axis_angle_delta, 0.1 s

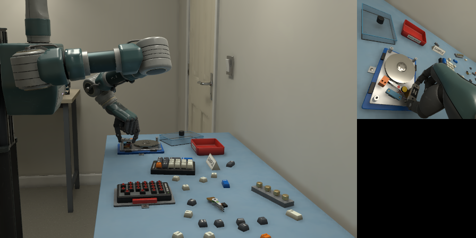R 324 74 899, 0 0 -100, 94 -35 0, 21, tips 16 22 124, 16 70 125, 6 45 62, -10 42 56, -22 41 51. Base. Camera 297 -1285 1246, 15 97 -20, 99 -15 1

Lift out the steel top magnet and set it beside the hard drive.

position: 0.1 -0.1 0.5; rotation: 0.02 0.07 1.00 0.5; gripper: 0.6; thumb: 0.4 4.1 -1.6; index: 0.7 -3.9 -1.8; middle: 0.0 -0.1 0.0; ring: 0.0 0.0 0.0; little: 0.1 -0.1 0.1
base: 0.0 0.0 0.0
